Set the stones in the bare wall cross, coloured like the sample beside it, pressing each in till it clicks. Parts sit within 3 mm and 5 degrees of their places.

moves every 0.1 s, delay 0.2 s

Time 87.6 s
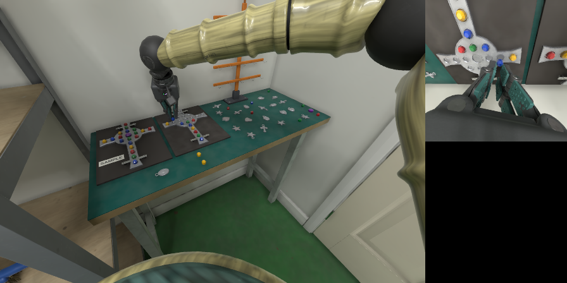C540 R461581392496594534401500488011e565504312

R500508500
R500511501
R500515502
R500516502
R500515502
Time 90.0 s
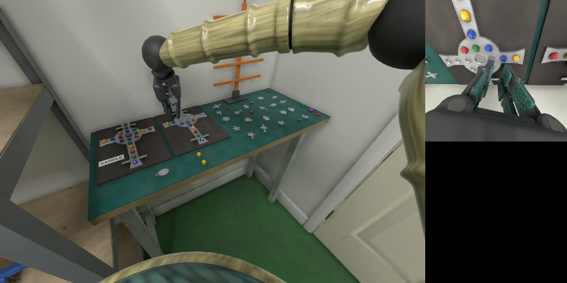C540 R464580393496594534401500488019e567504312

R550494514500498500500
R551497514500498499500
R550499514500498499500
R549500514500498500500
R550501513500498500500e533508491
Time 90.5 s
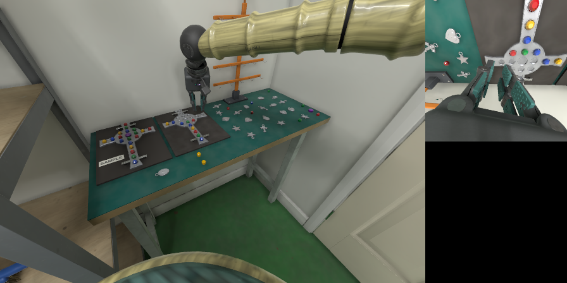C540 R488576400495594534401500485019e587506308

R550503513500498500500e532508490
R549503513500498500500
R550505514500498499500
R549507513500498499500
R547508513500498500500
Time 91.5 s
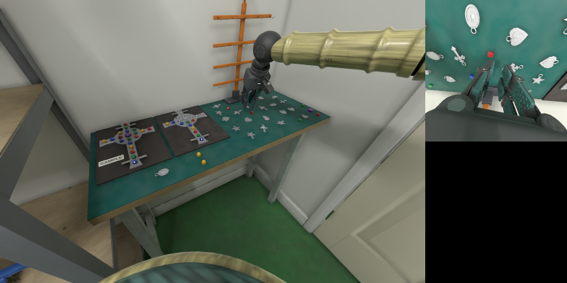C540 R539581414492594533403500477019e619519300

hold
hold
hold
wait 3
R499506500
R498511500
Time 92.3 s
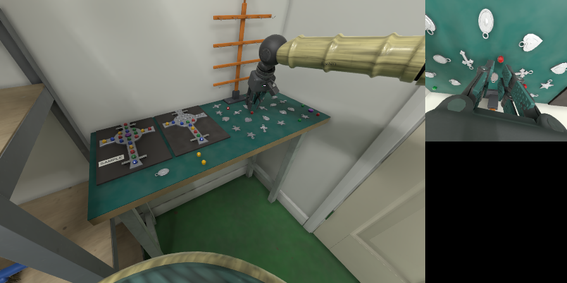C540 R543583415492594533403500476019e621521300

R499511501
R499508501
R499506500
R500505500
R500502500
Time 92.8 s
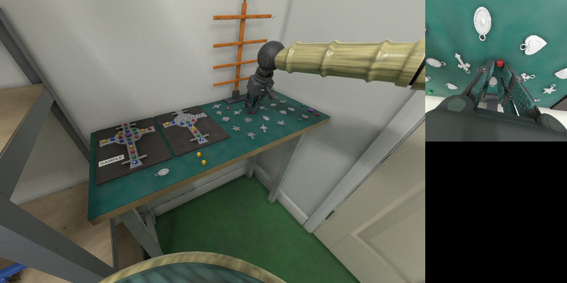C540 R543588415492594533403500476019e621523301

hold
hold
R500498500
R500496500
R500496500
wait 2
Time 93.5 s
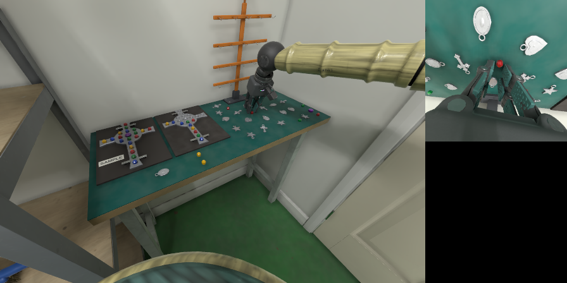C540 R543587415492594533403500476019e621523301

R500499500500500500480
hold
hold
hold
hold
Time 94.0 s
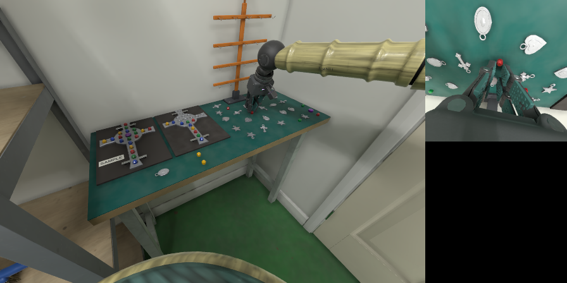C540 R543587415492594533403500476012e621523301

hold
hold
hold
R500504501501500500520
hold
hold
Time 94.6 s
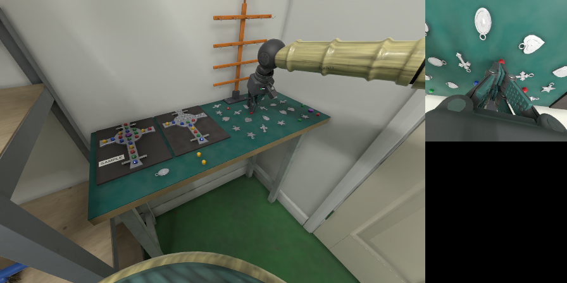C540 R543586415492594533403500476000e621522301

hold
R500503501500500500500
hold
hold
R500498501
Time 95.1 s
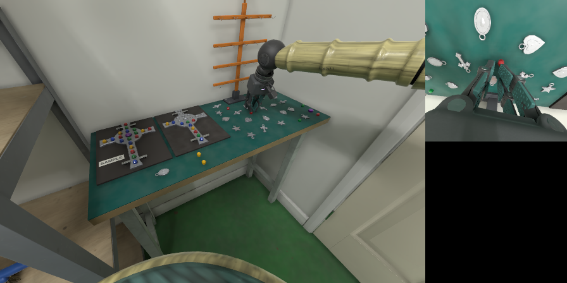C540 R543586415492594533403500476018e621523301

R500493500
R500491499
R500491499
hold
R500499500
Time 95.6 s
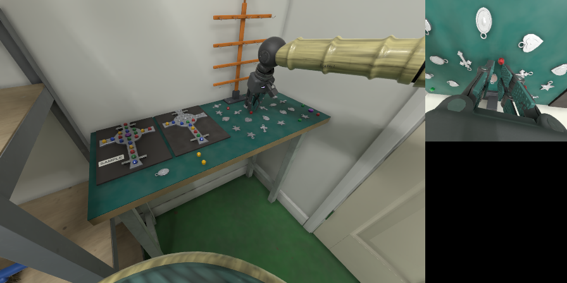C540 R543584415492594533403500476019e621522300

hold
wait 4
R498503500
R497507501
R497509501
R499508501
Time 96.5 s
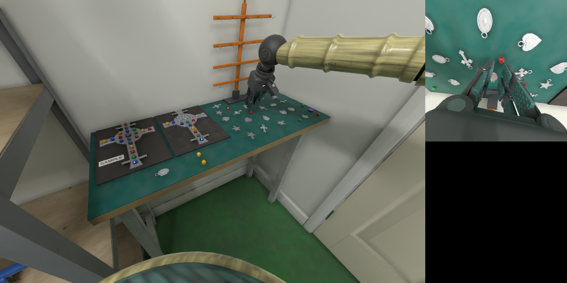C540 R543583415492594533403500476020e621521300

R500505501
R500503500
R499501500
hold
hold
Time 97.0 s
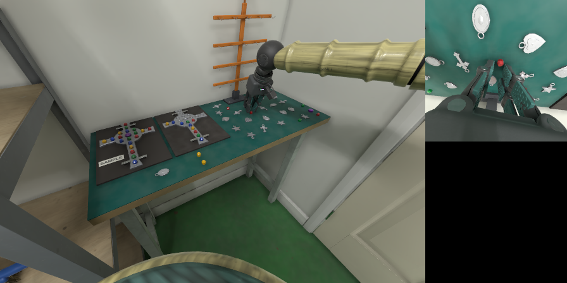C540 R542587415492594533403500476020e621523301

hold
R500499500500500500480
hold
hold
hold
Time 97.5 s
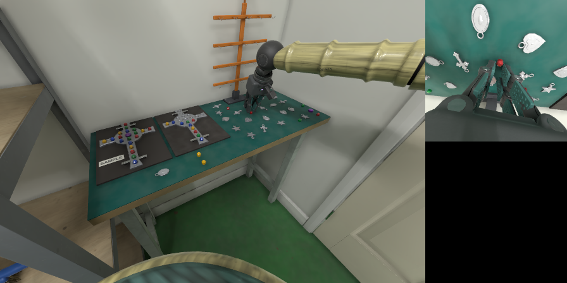C540 R542587415492594533403500476012e620523301

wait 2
R499493498e499494497
R496485497e497490496
R483480494500501500500e490487499
R467482491500502500500e481484503
R455485489500504500500e474482505
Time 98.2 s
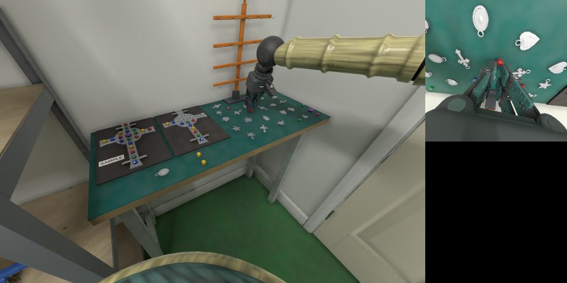C540 R541583415492594533403500476011e620521301

R450489487500504500500e470482507
R449493487500504500500
R448494486500504500500
R448496486500505501500
R448498487500505501500
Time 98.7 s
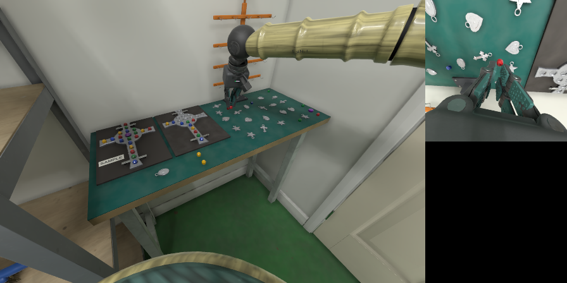C540 R515576408495594534401500483011e606511303

R448500487500505500500
R448501486500505500500
R448503486500505500500e459489506
R450505487500505500500e459492506
R456507489500504500500e464495505
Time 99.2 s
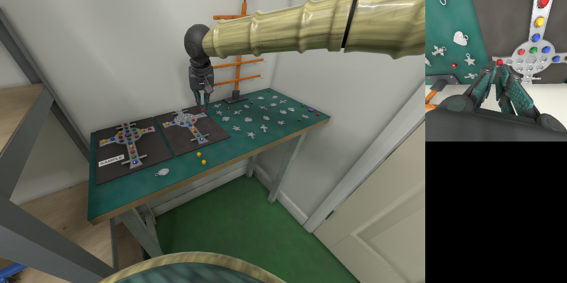C540 R487576400498594534400500493011e586505308

R464508490500504501500
R475507493500504501500
R484506496500503500500
R493504498
hold
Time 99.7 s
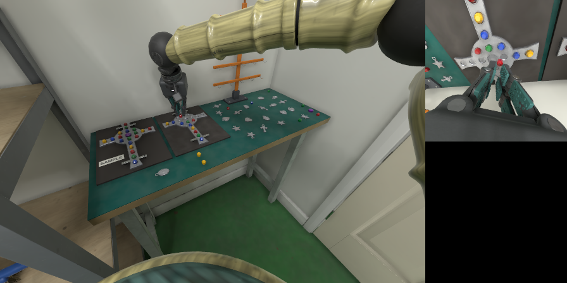C540 R468580395500594534400500501011e567502311

hold
hold
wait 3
R500505500
R499510501
R499510501
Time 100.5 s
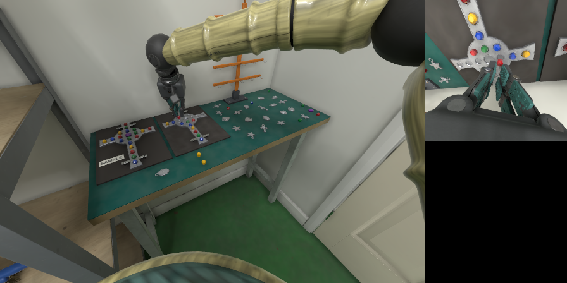C540 R467581395501594534400500501011e566503311

R500508500
R501511501
R500515502
R500515502
R500515502501500500500
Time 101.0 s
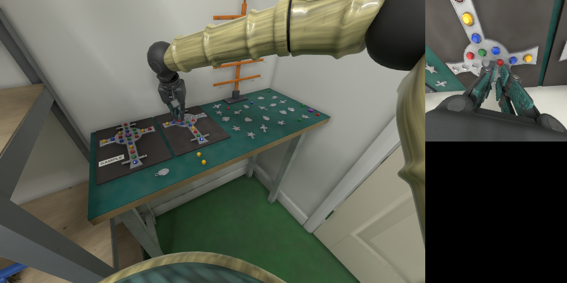C540 R466585395500594534400500501011e565504313

hold
hold
R500506501
R500499500
R500497500
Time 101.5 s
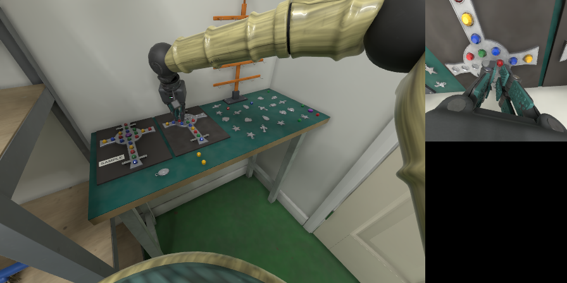C540 R466585395500594534400499501011e566505313

hold
hold
R500497500500500500510
R500497500500500500508
hold
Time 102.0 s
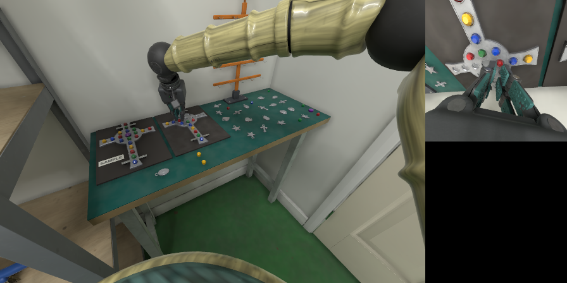C540 R466585395500594534400500501011e566504312

hold
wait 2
R501494500
R505488501500501500508e502493495
R518486502501503500500
R532488504503504500500
